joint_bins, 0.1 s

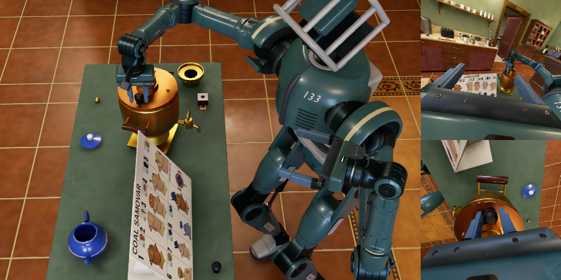R joints 88 66 -77 101 -88 102 -26, 444 -355 278, -1 0 -100, 87 -49 0, 35. L joints 42 43 32 134 -74 86 10, 325 235 557, 57 -82 -7, -82 -57 3, 110. Torso joints 392. Base. Camera 858 767 1462, -33 -55 -76, -86 52 0

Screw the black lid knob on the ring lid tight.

128 128 128 128 128 128 127 49 128 128 128 128 128 128 128 255 128 128 128 128
